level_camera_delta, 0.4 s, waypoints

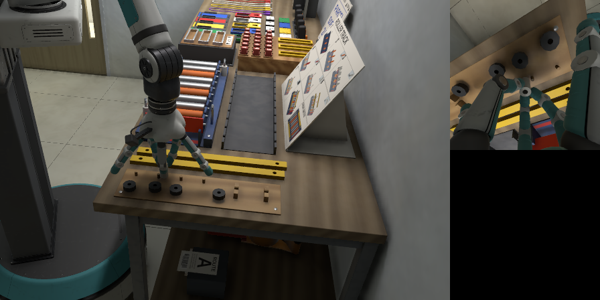R -109 575 770, 0 100 0, -6 0 100, 14, tips 0 -15 146, 106 -35 135, 9 13 146, -9 12 146, -104 -34 137. Base. Camera 1425, 3 56 83, 100 -6 0

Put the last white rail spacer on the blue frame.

R508435517500499500486t500508496i493502505m496494497r504495497l508503505 B501501500
